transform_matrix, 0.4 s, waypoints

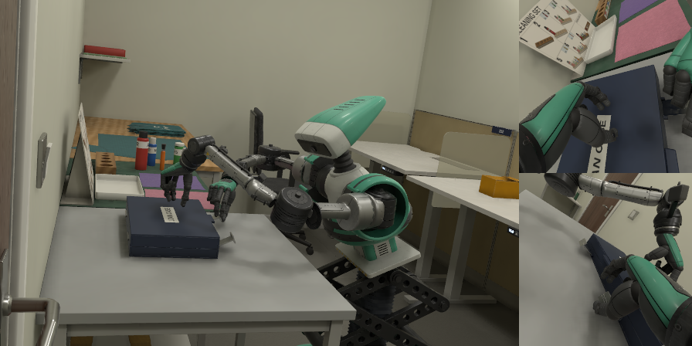R 525 -46 45, 21 42 -88, 42 77 47, 45, tips 15 17 124, 24 76 125, 6 77 125, -10 40 66, -21 39 60. L 672 -30 94, 1 -3 -100, -49 87 -3, 44, tips 15 -17 124, 23 -76 125, 6 -76 125, -10 -40 66, -21 -39 60. Base. Camera 917 1695 541, -27 -94 -19, -96 25 12
right matrix: -0.881 0.421 0.215 0.525 0.472 0.775 0.420 -0.046 0.011 0.472 -0.882 0.045; gripper: 0.045; thumb: 0.015 0.017 0.124; index: 0.024 0.076 0.125; middle: 0.006 0.077 0.125; ring: -0.010 0.040 0.066; little: -0.021 0.039 0.060
left matrix: -0.872 -0.490 0.009 0.672 -0.490 0.871 -0.028 -0.030 0.006 -0.028 -1.000 0.094; gripper: 0.044; thumb: 0.015 -0.017 0.124; index: 0.023 -0.076 0.125; middle: 0.006 -0.076 0.125; ring: -0.010 -0.040 0.066; little: -0.021 -0.039 0.060
base: 0.000 0.000 0.000

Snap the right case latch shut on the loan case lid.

right matrix: -0.880 0.423 0.218 0.548 0.476 0.773 0.420 -0.045 0.009 0.473 -0.881 0.060; gripper: 0.044
left matrix: -0.872 -0.489 0.009 0.672 -0.489 0.872 -0.029 -0.032 0.006 -0.029 -1.000 0.070
